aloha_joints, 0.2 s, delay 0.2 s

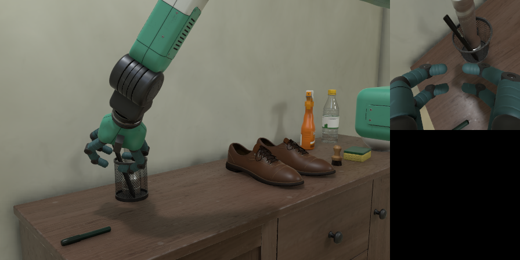R joints -47 64 84 -79 35 -114, 603 376 112, 65 -13 -75, -52 -79 -31, 22, tips 19 -19 130, 18 19 131, -18 18 131, -18 -18 130. Torso joints 905. Camera -152 763 329, 76 -62 -17, -64 -77 -1
[-0.824, 1.110, 1.465, -1.382, 0.617, -1.994, 0.17, 0.019, -0.019, 0.130, 0.018, 0.019, 0.131, -0.018, 0.018, 0.131, -0.018, -0.018, 0.130, 0.905]

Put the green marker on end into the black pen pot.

[-0.782, 1.070, 1.551, -1.458, 0.347, -1.693, 0.17, 0.019, -0.019, 0.130, 0.018, 0.019, 0.131, -0.018, 0.018, 0.131, -0.018, -0.018, 0.130, 0.905]
